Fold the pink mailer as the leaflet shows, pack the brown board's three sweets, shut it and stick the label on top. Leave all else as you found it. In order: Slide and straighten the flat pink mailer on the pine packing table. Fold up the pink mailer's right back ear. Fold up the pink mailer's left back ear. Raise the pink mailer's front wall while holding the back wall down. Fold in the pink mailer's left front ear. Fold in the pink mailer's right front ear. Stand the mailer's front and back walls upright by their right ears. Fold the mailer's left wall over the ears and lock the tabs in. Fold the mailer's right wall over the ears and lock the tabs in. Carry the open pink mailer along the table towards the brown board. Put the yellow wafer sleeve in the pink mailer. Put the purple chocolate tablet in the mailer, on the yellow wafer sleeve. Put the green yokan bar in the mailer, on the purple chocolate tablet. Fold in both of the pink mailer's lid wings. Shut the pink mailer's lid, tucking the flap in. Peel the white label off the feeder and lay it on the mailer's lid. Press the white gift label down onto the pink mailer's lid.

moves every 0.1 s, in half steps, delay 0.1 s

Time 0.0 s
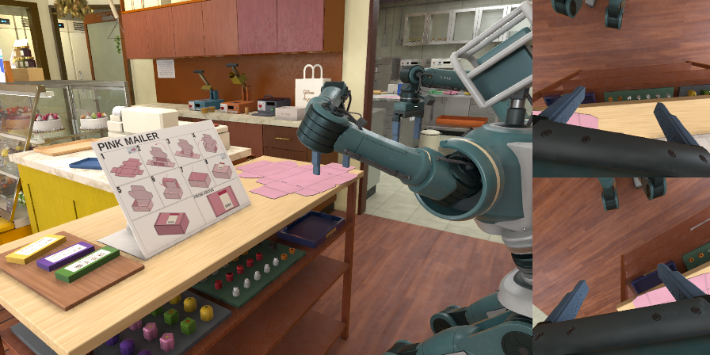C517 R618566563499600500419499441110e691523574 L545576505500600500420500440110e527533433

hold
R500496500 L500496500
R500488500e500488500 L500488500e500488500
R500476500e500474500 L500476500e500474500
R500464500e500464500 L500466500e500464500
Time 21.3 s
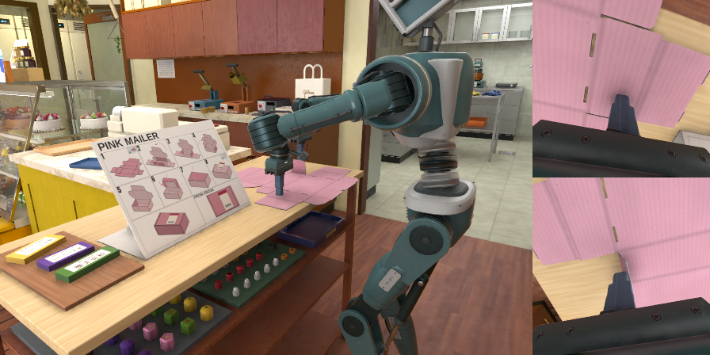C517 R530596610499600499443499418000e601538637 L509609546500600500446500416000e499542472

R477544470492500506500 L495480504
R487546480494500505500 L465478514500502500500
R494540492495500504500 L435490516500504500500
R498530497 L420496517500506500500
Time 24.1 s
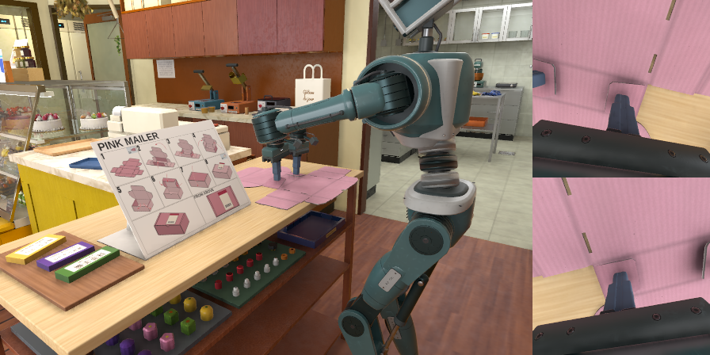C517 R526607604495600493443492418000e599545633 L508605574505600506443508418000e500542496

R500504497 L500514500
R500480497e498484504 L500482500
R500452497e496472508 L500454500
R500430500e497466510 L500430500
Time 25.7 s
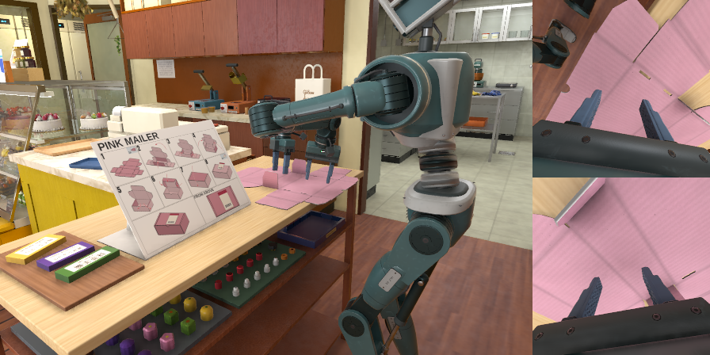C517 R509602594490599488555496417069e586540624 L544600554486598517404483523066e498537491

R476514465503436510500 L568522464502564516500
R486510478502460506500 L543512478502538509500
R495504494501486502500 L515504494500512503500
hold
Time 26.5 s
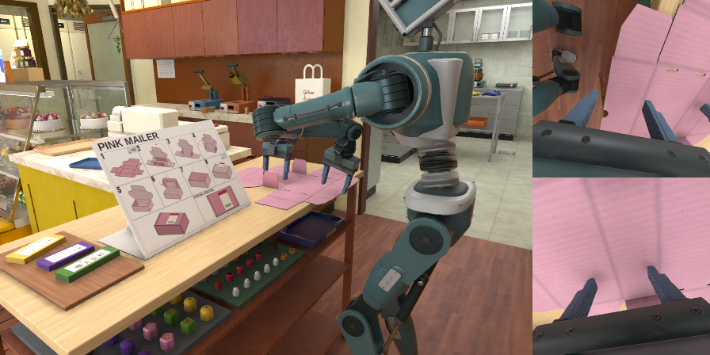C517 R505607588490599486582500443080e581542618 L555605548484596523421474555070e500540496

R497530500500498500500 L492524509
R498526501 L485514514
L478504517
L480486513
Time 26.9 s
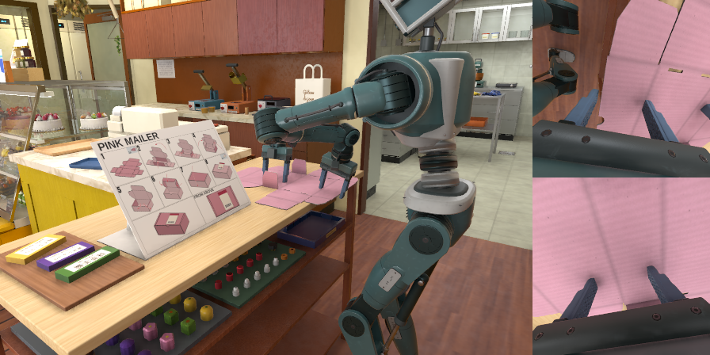C517 R504608588490599486582500443080e580544616 L553609550484596523421474555070e501542496

L487470510
L484456512
L478450517e490460500
L465452524
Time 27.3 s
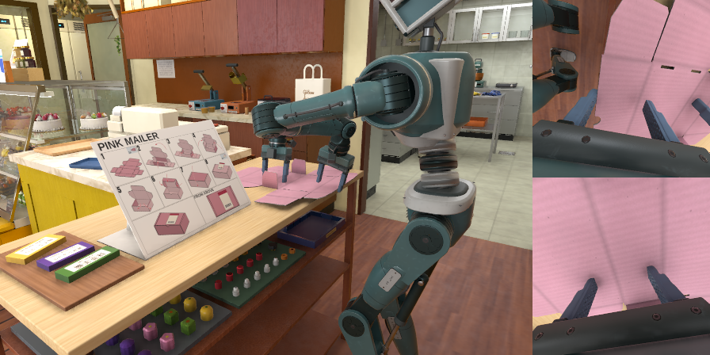C517 R504608588490599486582501443080e580544616 L551602551486596522421476556072e499538495

L454456532502498503500
R505526496499500498500 L443464538
L438474541
L440488540
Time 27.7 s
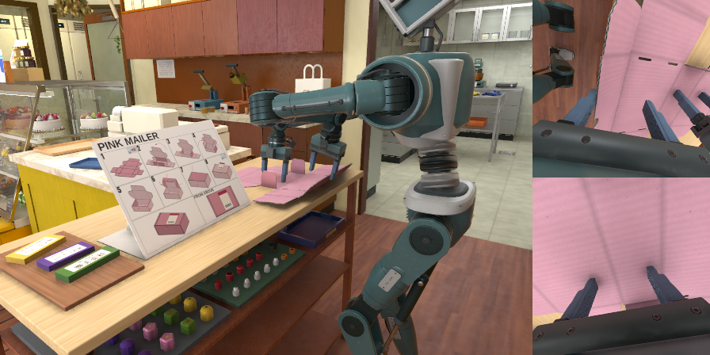C517 R503608588489598486582501443078e580544616 L544593556486597522420476555071e498530494

L445498536
L450508533
L453516530
L458520527
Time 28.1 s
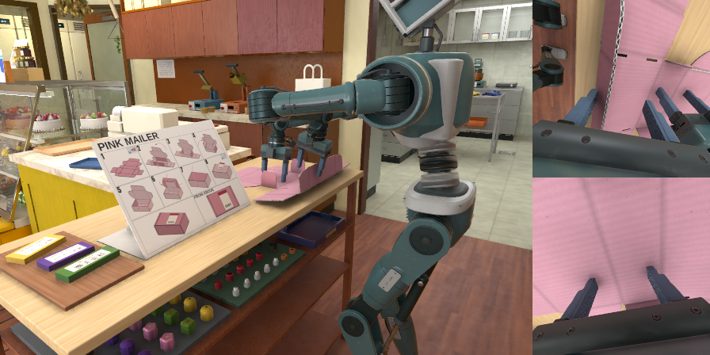C517 R503608588489598486582501443078e580544616 L534593563486597522420476555072e497528492

L466520521
L476516515
L490508507
L508492494
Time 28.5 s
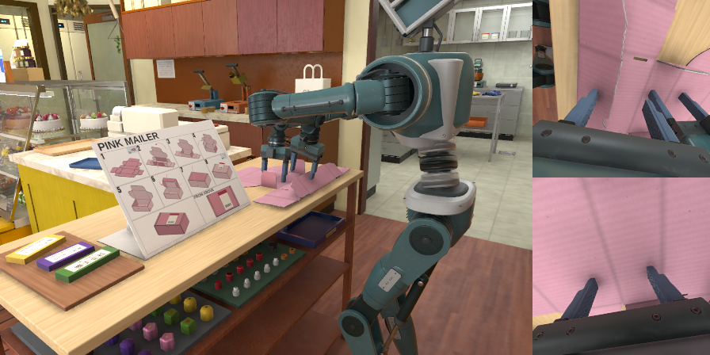C517 R503608588489598486582501443078e580544616 L529597566485596522420475555071e497530492

L524478482e498486497
L538480474e500486503
L543492468501500502489
L535516454
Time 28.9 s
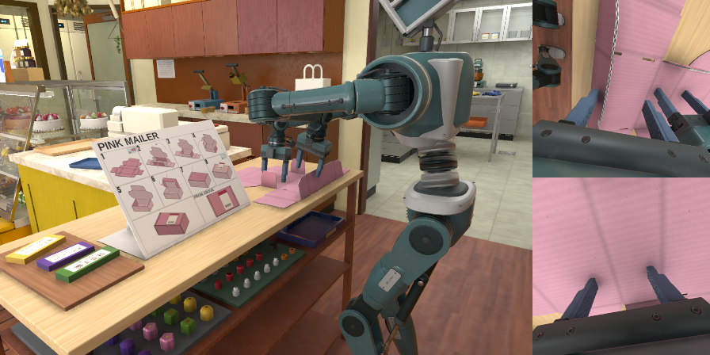C517 R503608588489598486582501443078e580544616 L535593562484596523421474555070e497528492

L516538438500500500481
L483546418
L456542405
L446528408499500498500
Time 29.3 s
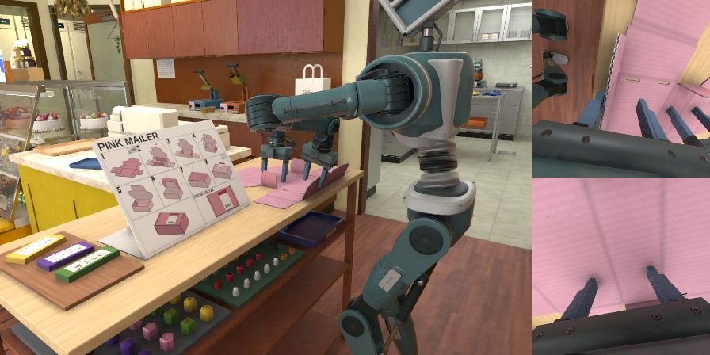C517 R503608588489598486582501443078e580544616 L536601547484596523421473555050e496532482

L450514423e513482388
L469506456e511486434
L489502486e504494479
Le500500500
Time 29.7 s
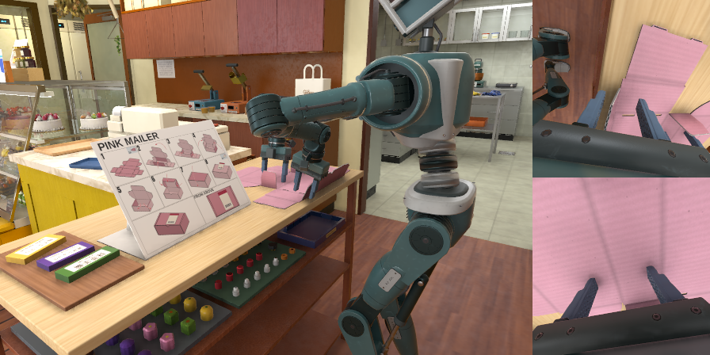C517 R503608588490598486582501443078e580544616 L528603533484596523421474555050e499530459

hold
hold
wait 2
L496502501
hold
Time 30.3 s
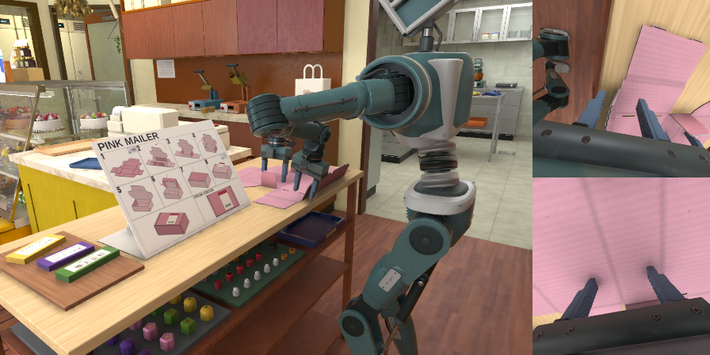C517 R503608588490598486582501443078e580544616 L528603533484596523420474555050e499530459

hold
hold
L480496517
L462490536500502500500
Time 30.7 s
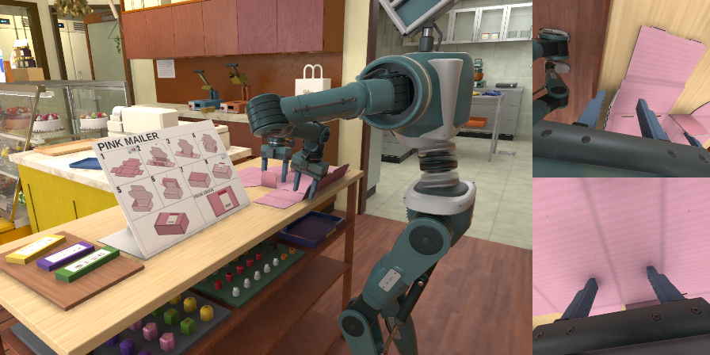C517 R503608588489598486582501443078e580544616 L527604534484596523420474555050e499530459

L458486547
L462482549
L479482556e490486547
L495480564e490484563
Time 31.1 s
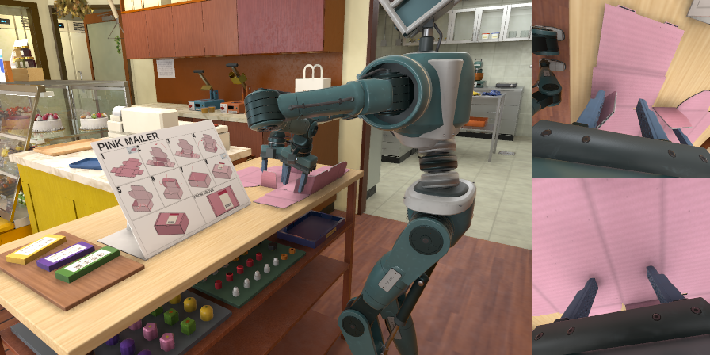C517 R503608588490598486582501443078e580544616 L519600543485596523421474556051e497528464

L516484561498500497500
L532490553495500494500
L544500539497500492500
L550508527497498492500
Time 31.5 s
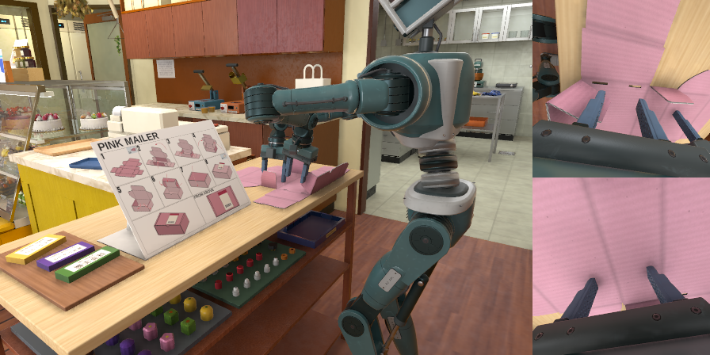C517 R503608588490598486582501443078e580544616 L524597556487597520420478556050e496526479

L550512513495498494500
L544512502496500495500
L529512496499500496500
L516510495499500496500
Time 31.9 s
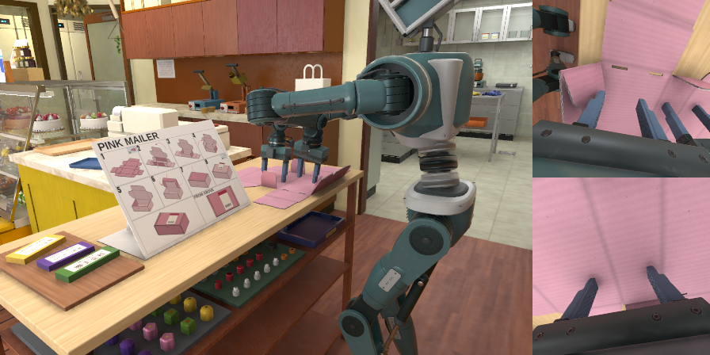C517 R503608588490598486582501443078e580544616 L534599558491598518419482556050e496528488

L506506498
L501506504498500497515
L488514531496500488500
L478522557493502478525
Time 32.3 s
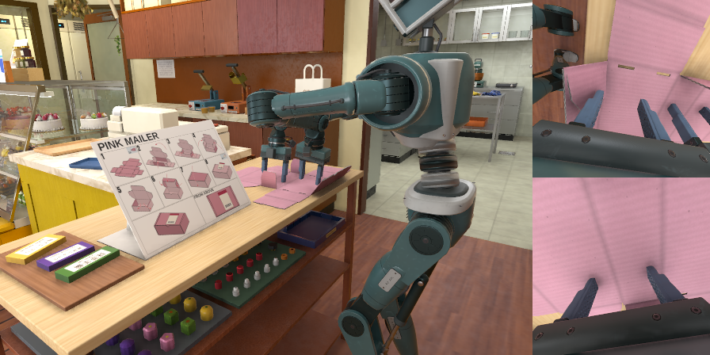C517 R503608588490598486582501443078e580544616 L535601558494598516419486557060e497530489

L482528556492502479500
R508522497 L491530542494500485500
R508500497 L497528520
R514480502499500498472e509484518 L498524507
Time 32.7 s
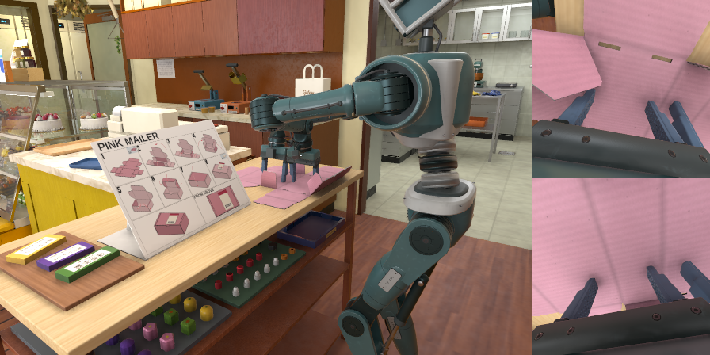C517 R503608588490598486582500443079e580544616 L532607569508599511418500557080e498533495

R539472536500500500500 L500522500
R569478568 L500524500
R590488570501500502500 L500526500498500501500
R600492547501500502500
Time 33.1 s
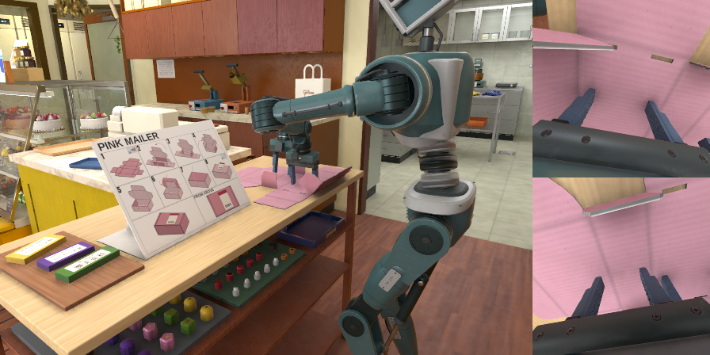C517 R514603597490599487582501443053e588541626 L532608569508599511418500557080e499535496

R604498502506500505500
R606500468510502507500e576494545
R607502472512502509500
R605502504513500510500
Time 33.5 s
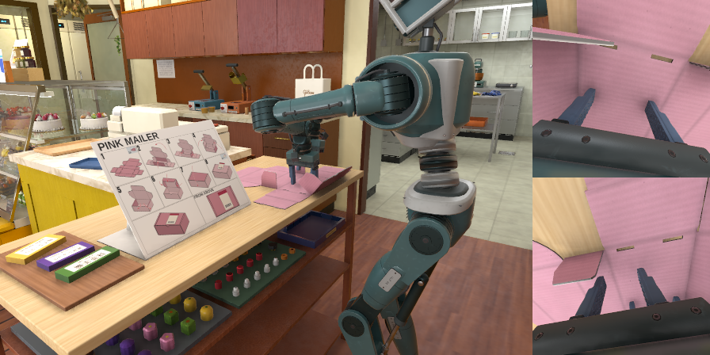C517 R537602596484598492582509443050e606541639 L532608569508599510418500557080e499535497

R594504545513500510500
R585504576512502509500
R586504578512502509500
R594504562512500509516
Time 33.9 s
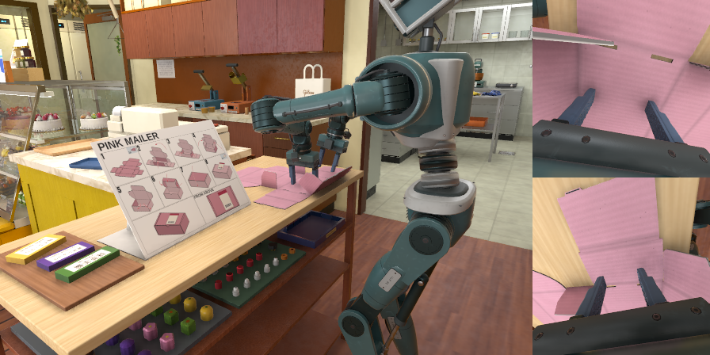C517 R558603607476597502580521444050e628539647 L532608569508599510418500557080e499535497

R591504514506500505500
R570504467
R521504442e480510500
R476504438
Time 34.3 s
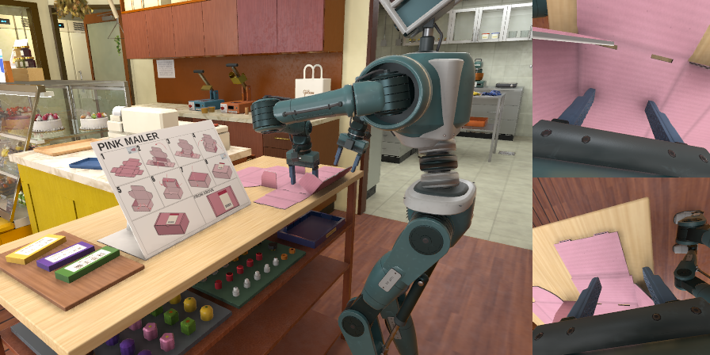C517 R576603607473596506579526445066e649536648 L532608569508599510418500557080e499535497

R469502458
hold
hold
hold
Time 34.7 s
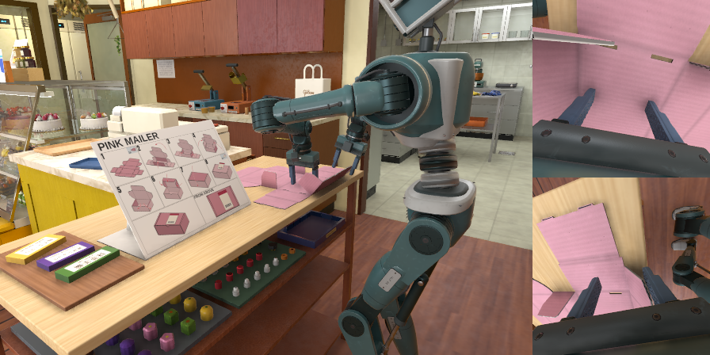C517 R571604600473596507579526445066e639539648 L532608569508599510418500557080e499535497

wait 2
R497502502
R497504502
hold
R498502504
